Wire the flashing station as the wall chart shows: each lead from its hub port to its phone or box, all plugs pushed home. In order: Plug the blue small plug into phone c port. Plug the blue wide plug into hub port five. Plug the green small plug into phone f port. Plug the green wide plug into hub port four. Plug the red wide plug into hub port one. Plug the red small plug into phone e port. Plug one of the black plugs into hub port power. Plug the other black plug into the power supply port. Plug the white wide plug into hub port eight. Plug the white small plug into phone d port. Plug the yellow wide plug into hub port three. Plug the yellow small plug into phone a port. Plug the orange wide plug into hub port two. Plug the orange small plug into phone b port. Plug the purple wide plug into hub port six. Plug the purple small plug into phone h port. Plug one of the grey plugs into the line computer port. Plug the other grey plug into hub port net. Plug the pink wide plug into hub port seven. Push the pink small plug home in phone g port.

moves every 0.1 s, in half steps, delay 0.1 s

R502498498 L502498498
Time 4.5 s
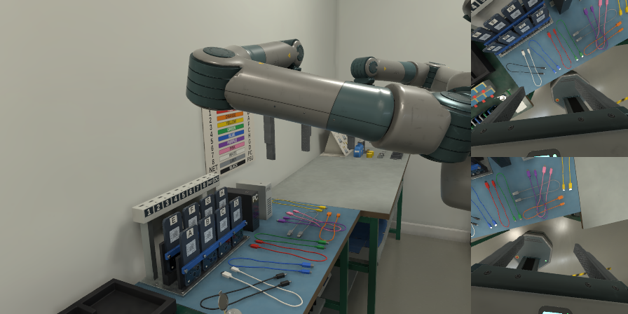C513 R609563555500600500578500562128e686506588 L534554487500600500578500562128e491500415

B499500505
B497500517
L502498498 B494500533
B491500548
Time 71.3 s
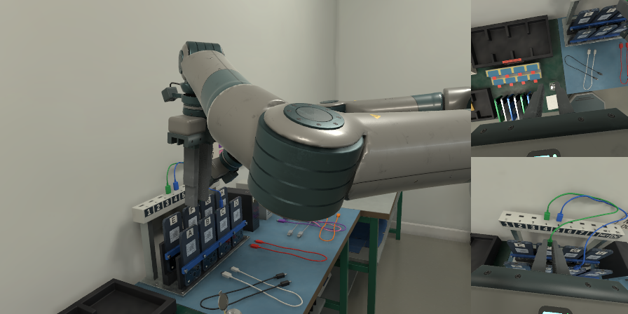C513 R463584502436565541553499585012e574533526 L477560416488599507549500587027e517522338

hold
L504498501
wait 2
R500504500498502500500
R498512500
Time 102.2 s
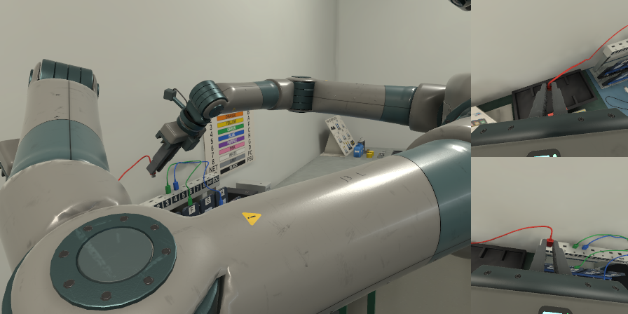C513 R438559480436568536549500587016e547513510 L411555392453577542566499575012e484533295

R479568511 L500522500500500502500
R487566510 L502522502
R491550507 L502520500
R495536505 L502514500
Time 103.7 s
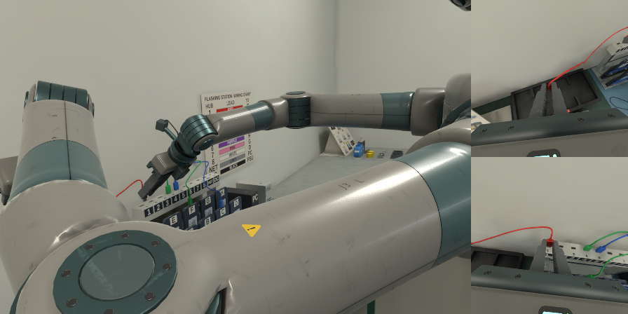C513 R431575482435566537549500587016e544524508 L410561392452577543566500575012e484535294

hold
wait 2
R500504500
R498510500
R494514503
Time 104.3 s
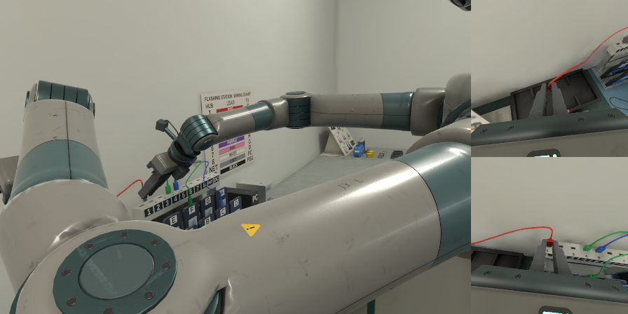C513 R431575482435566537549500587016e544524508 L410561392452577543566500575012e484535294

R491514505
R491510507
R491504507
R495500505
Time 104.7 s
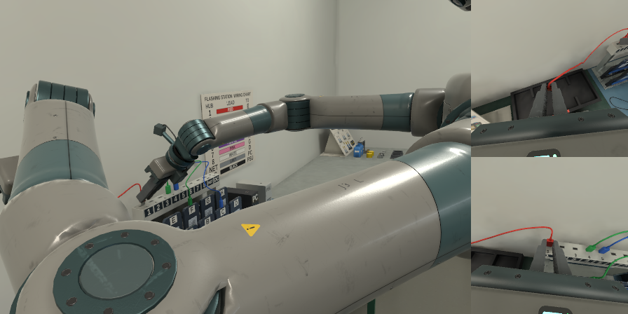C513 R429578483435566537549500587016e543526507 L410561392452577543566500575012e484535294

R496500503
R500504502
R502506502
R504510501500500502500
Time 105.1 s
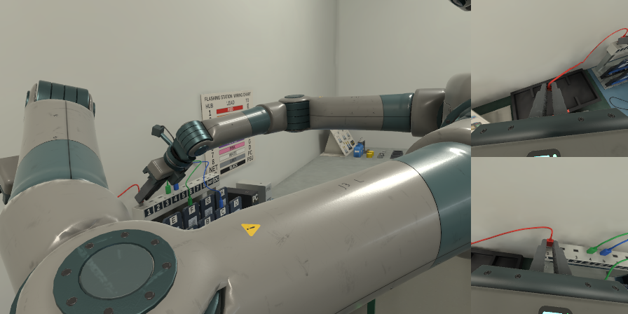C513 R428579483435566537549500587016e543526506 L410561392452577543566500575012e484535294

R504514499501500504500
R506518499501500506500
R506522499503500506500
R506526499503500504500
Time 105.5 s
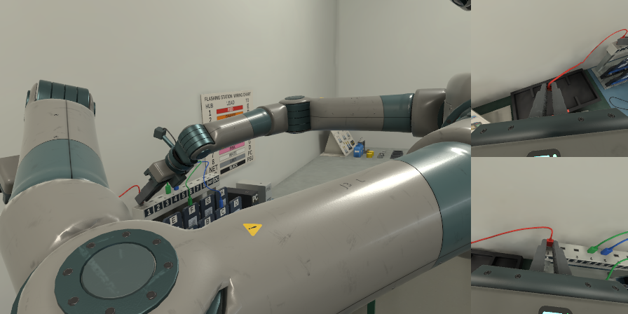C513 R428580483433564538549500587016e543527507 L410560392452577543566500575012e484535294

R504526499
R504524499500500498500
hold
hold
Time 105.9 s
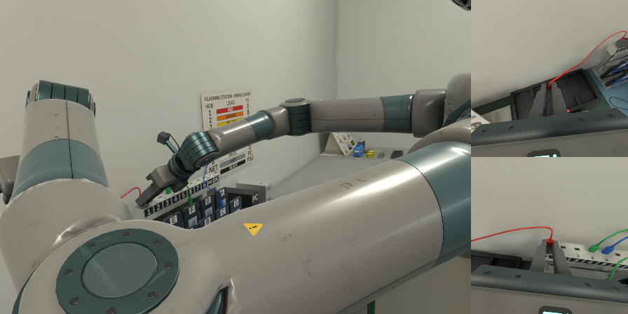C513 R428581483431560539549500587016e543529507 L410560392452577543566500575012e484535294

hold
R504512499
R504506499
R504502499
R504498499
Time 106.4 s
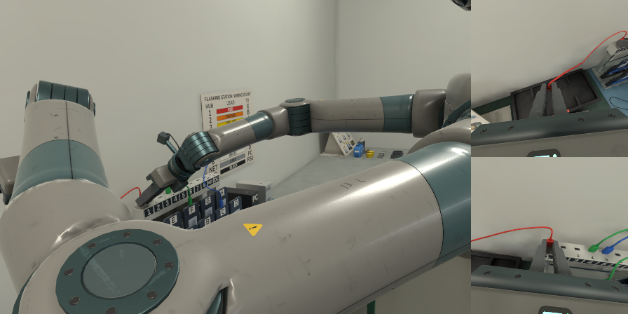C513 R428581483431560539549500587016e543529507 L410561392452577543566500575012e484536295

R504494499498500498500
hold
hold
hold
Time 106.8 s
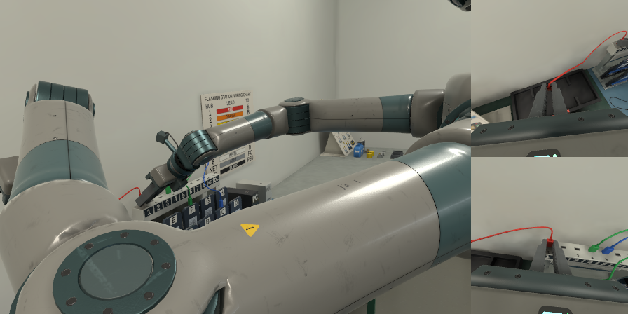C513 R428581483432562539549500587016e543528507 L410561392452577543566500575012e484536294

hold
R504496499500500500511
hold
hold
R506496499
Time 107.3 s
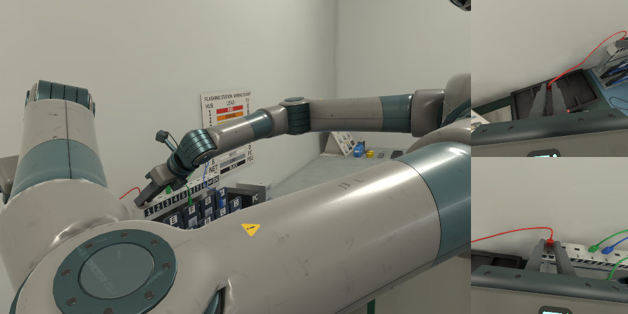C513 R428581483432562539549500587027e543528507 L410560392452577543566500575012e484535294

R512490496
R523476490
R534460485
R542442481 L505496503
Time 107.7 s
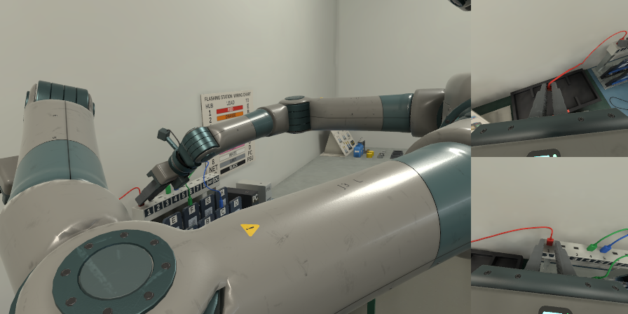C513 R430579482432562539549500587027e544527507 L410561392452577543566500575012e484535294

R548430484e513468518 L507496509
R558428495495500495500 L519498531
R573438511492500489500 L531502558498498498500
R596454530489500481500 L547504592497496496500
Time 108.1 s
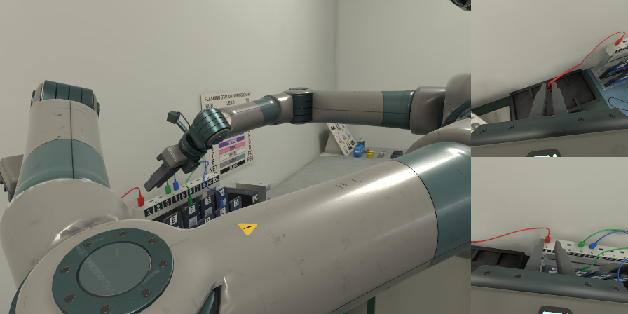C513 R440566480433564538549500587027e548519514 L412561397452577542566500575012e483536297

R620474544486500476500 L559506618495494497500
R636486554486500474500 L567506633495492497500
R644494554484500472500 L570508639495492497500
R646494554483500470500 L570506639495492495500
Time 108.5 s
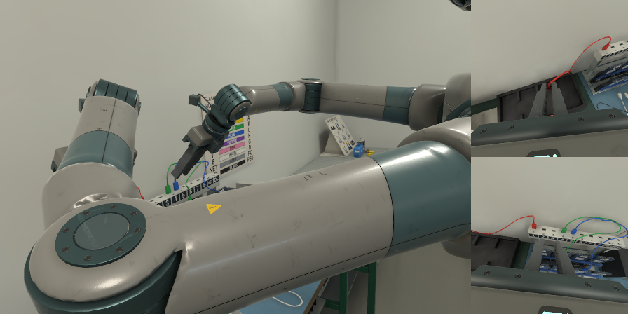C513 R459563487441574533549501587027e557515524 L421562415452579539563500577012e477537309

R646494554483500468500 L570508639497494494500
R646494554483502468500 L570508639497494494500
R648494554483502468500 L571506641497494496500
R648494554483500468500 L571506641497494496500
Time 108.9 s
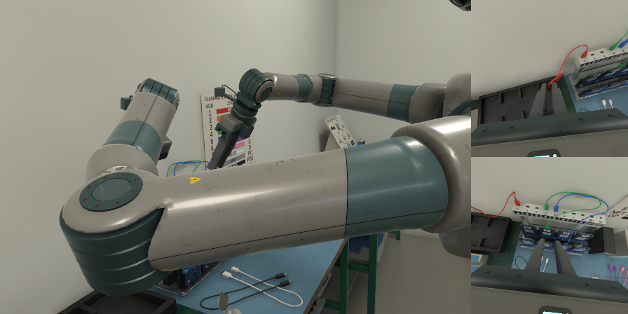C513 R483562496455586525549501587027e572512537 L432564440454581535560500580012e471537333

R648494554483500468500 L571506641497494496500
R648494554483500468500 L570508639497492496500
R648492552483500470500 L570510635497492496500
R641492549483500470500 L562518622497494496500
